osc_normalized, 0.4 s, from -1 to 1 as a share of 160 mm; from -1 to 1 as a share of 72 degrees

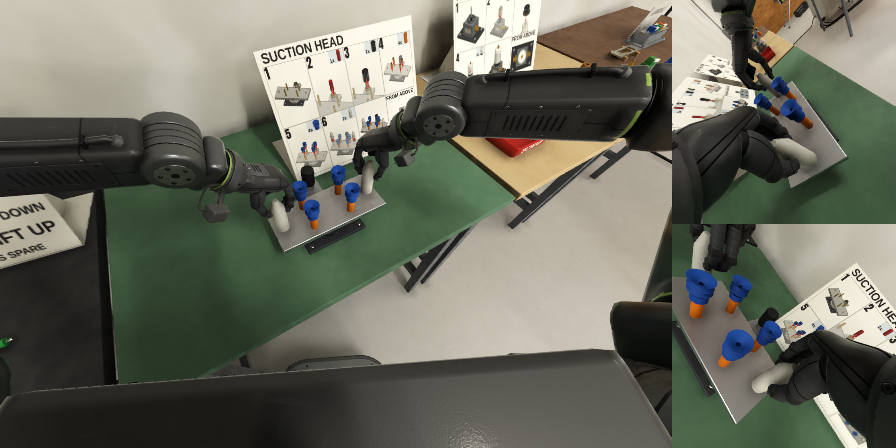R 503 -100 125, -1 -1 -100, 67 74 -1, 22, tips 13 21 105, 20 57 106, 4 54 105, -8 36 47, -18 35 43. L 414 89 126, 0 1 -100, -51 86 1, 20, tips 13 -23 104, 20 -57 105, 5 -54 105, -8 -34 50, -18 -34 45. Base. Camera 125 -4 510, 54 -4 -84, -7 -100 0

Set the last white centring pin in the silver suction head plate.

[-0.005, 0.010, 0.003, -0.001, -0.003, -0.575, 0.84, 0.000, 0.000, 0.000, -0.001, -0.007, -0.006, 0.006, -0.004, -0.007, 0.000, 0.000, 0.000, 0.000, 0.000, 0.000, 0.009, -0.003, 0.005, -0.002, 0.001, -0.448, 0.87, 0.000, 0.000, 0.000, -0.002, 0.006, -0.001, 0.000, 0.000, 0.000, 0.000, -0.006, -0.006, 0.000, 0.000, 0.000, 0.000, 0.000, 0.000]
